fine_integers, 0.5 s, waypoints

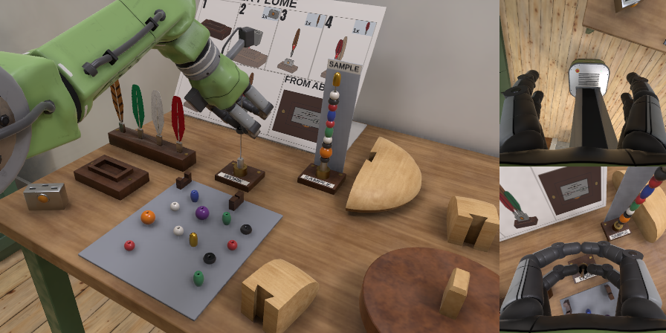R 717 -289 107, 53 -34 -78, -53 -84 0, 0, tips 18 -8 130, 18 5 130, -18 14 130, -18 -14 130. L 381 76 127, 0 0 -100, 0 -100 0, 126, tips 18 74 147, 18 -74 147, -18 -74 147, -18 74 147. Base. Camera 121 -459 405, 82 23 -53, 29 -96 3
71712,-28870,10745,26857,-7780,9523,0,1842,-835,12992,1842,499,12983,-1842,1376,13030,-1842,-1383,13016,38136,7582,12696,-31410,0,36,12610,1842,7400,14657,1842,-7407,14654,-1842,-7407,14654,-1842,7408,14653,0,0,0

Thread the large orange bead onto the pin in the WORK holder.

71702,-28864,10764,26858,-7778,9524,2721,1842,-2178,13093,1842,2131,13075,-1842,2139,13072,-1842,-2140,13058,38147,7592,12692,-31406,0,50,12610,1842,7401,14657,1842,-7407,14654,-1842,-7407,14654,-1842,7408,14653,-14,-1,-3
